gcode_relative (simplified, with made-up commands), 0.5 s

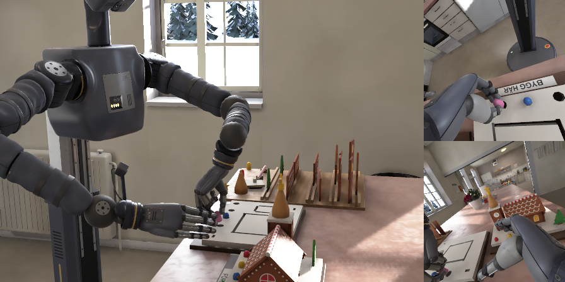R 533 -234 1024, 13 89 -44, 98 -4 20, 96, tips 15 -12 123, 21 106 124, 4 106 125, -13 107 122, -28 104 102. L 477 -34 968, 23 16 -96, 79 55 28, 10, tips 15 -35 124, 24 -59 125, 6 -60 125, -10 -42 56, -22 -42 51. Base. Camera 1211 -1239 1480, -51 83 -22, 85 52 -2

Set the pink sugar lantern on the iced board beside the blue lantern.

T2 G91 G1 X3.8 Y3.1 Z-10.8 A0.0 B-0.5 C0.0 S0.0
